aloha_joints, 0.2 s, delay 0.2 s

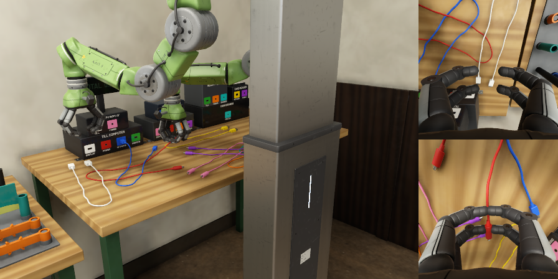R joints -35 -16 51 53 35 -108 55, 394 24 54, -1 1 -100, 97 26 -1, 0, tips 18 -5 130, 18 5 130, -18 11 128, -18 -10 128. L joints 22 -9 37 82 55 -141 -57, 440 340 146, 0 0 -100, 0 100 0, 30, tips 18 23 131, 18 -23 131, -18 -23 130, -18 23 131. Torso joints 841. Base. Camera -659 762 477, 72 -62 -31, -66 -75 -2
[0.378, -0.149, 0.637, 1.425, 0.958, -2.464, -0.992, 0.24, 0.018, 0.023, 0.131, 0.018, -0.023, 0.131, -0.018, -0.023, 0.130, -0.018, 0.023, 0.131, -0.609, -0.279, 0.894, 0.933, 0.614, -1.885, 0.952, 0.00, 0.018, -0.005, 0.130, 0.018, 0.005, 0.130, -0.018, 0.011, 0.128, -0.018, -0.010, 0.128, 0.841, 0.000, 0.000, 0.000]

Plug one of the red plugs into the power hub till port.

[0.377, -0.149, 0.637, 1.426, 0.957, -2.464, -0.991, 0.24, 0.018, 0.023, 0.131, 0.018, -0.023, 0.131, -0.018, -0.023, 0.130, -0.018, 0.024, 0.131, -0.417, -0.215, 0.808, 0.964, 0.626, -1.915, 0.151, 0.00, 0.019, 0.020, 0.106, 0.018, -0.031, 0.091, -0.018, -0.025, 0.094, -0.018, 0.025, 0.095, 0.841, 0.000, 0.000, 0.000]
